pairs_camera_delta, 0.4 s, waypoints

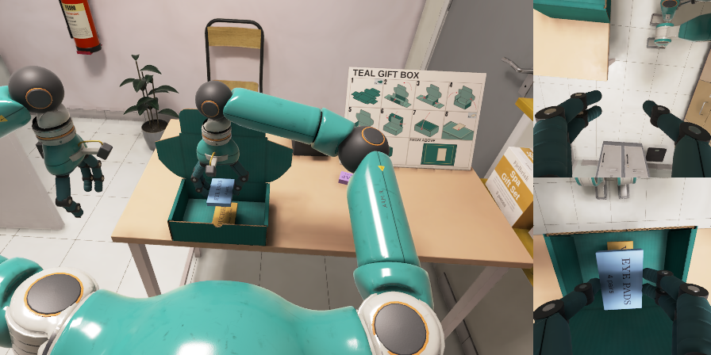R -109 27 788, -4 74 67, -100 -6 0, 52, tips 0 -36 145, 12 33 146, -12 33 147. L -367 40 671, -4 76 65, -1 65 -76, 54, tips 0 36 146, 12 -35 147, -12 -35 147. Base. Camera 667, 4 -75 -66

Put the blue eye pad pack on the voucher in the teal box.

R: position x=-1 y=+42 z=+45 rotation rx=-0.2 ry=-0.5 rz=+0.5 grip=-15 thumb thumb_x=+0 thumb_y=+4 thumb_z=-1 index index_x=+0 index_y=-4 index_z=-1 middle middle_x=+0 middle_y=-3 middle_z=+0 | L: position x=+0 y=+0 z=+0 grip=-1 thumb thumb_x=+0 thumb_y=+0 thumb_z=+0 index index_x=+0 index_y=+0 index_z=+0 middle middle_x=+0 middle_y=+0 middle_z=+0
